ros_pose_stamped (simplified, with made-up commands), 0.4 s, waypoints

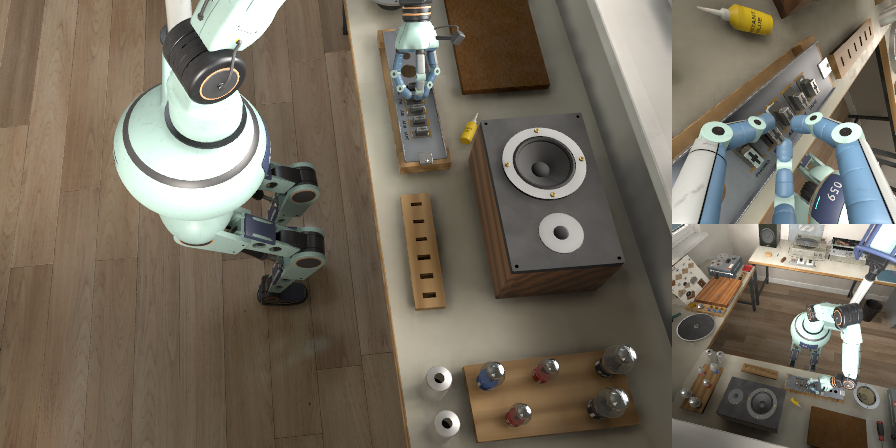R 382 36 68, -4 -69 -72, -87 -33 37, 20, tips 0 -19 147, 14 8 145, -16 10 147. Base. Camera 135 -799 1202, 3 43 -90, 99 -11 -2
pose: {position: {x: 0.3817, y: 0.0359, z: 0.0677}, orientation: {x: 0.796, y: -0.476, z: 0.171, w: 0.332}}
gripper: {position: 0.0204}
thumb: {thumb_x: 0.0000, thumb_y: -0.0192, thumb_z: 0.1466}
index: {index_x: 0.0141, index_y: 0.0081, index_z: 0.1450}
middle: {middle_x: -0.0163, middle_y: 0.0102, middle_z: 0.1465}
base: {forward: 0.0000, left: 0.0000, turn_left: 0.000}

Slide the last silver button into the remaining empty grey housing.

pose: {position: {x: 0.3817, y: 0.0360, z: 0.0604}, orientation: {x: 0.796, y: -0.476, z: 0.171, w: 0.332}}
gripper: {position: 0.0040}
thumb: {thumb_x: 0.0000, thumb_y: -0.0145, thumb_z: 0.1448}
index: {index_x: 0.0126, index_y: 0.0069, index_z: 0.1446}
middle: {middle_x: -0.0120, middle_y: 0.0053, middle_z: 0.1441}
base: {forward: -0.0001, left: 0.0000, turn_left: 0.000}
